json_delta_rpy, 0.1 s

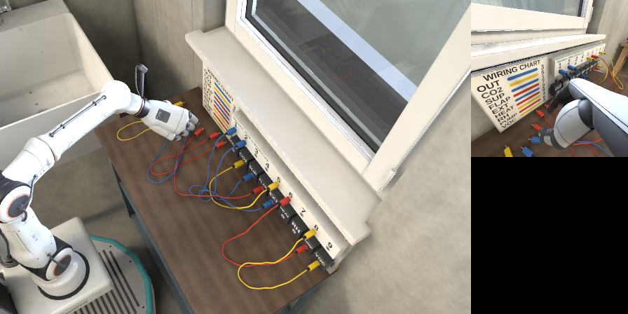R 643 165 131, 49 28 -83, 51 -86 1, 25, tips 21 34 177, 21 99 178, 9 61 105, -14 57 94, -31 55 85. Base. Camera 226 -631 1248, 35 43 -83, 83 -56 7

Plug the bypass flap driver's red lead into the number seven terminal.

{"arm": {"position": {"x": 3.0, "y": 1.3, "z": -20.3}, "rotation": {"roll": -0.1, "pitch": 0.4, "yaw": 1.3}}}
